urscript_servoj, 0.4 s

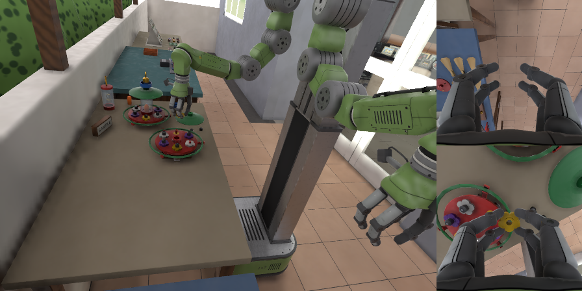R joints -13 -7 39 73 131 132 -90, 472 -107 125, 0 0 -100, -59 -81 0, 16, tips 19 -16 146, 18 17 146, -18 17 146, -18 -17 146. L joints 83 1 62 53 70 -160 -15, 134 655 269, 0 0 -100, -100 3 0, 36, tips 18 26 146, 18 -26 146, -18 -26 146, -18 26 146. Torso joints 839. Base. Camera 544 878 611, -22 -81 -54, -97 18 13
servoj([-0.2247, -0.1276, 0.6807, 1.2731, 2.2921, 2.3097, -1.5645]) # right
rq_move(222) # right
set_thumb([0.019, -0.016, 0.146]) # right
set_index([0.018, 0.017, 0.146]) # right
set_middle([-0.018, 0.017, 0.146]) # right
set_ring([-0.018, -0.017, 0.146]) # right
servoj([1.4558, 0.0231, 1.0900, 0.9292, 1.2283, -2.7895, -0.2585]) # left
rq_move(183) # left
set_thumb([0.018, 0.026, 0.146]) # left
set_index([0.018, -0.026, 0.146]) # left
set_middle([-0.018, -0.026, 0.146]) # left
set_ring([-0.018, 0.026, 0.146]) # left
set_torso([0.839])
set_base([0.000, 0.000, 0.0000])

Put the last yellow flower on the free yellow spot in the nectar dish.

servoj([-0.3143, -0.0364, 0.6606, 1.1799, 2.3336, 2.2583, -1.7204]) # right
rq_move(252) # right
set_thumb([0.018, -0.004, 0.141]) # right
set_index([0.018, -0.002, 0.139]) # right
set_middle([-0.018, -0.001, 0.139]) # right
set_ring([-0.018, 0.001, 0.138]) # right
servoj([1.4568, 0.0212, 1.0926, 0.9286, 1.2301, -2.7906, -0.2581]) # left
rq_move(182) # left
set_index([0.018, -0.026, 0.147]) # left
set_middle([-0.018, -0.026, 0.147]) # left
set_ring([-0.018, 0.026, 0.147]) # left
set_base([0.000, 0.000, 0.0003])
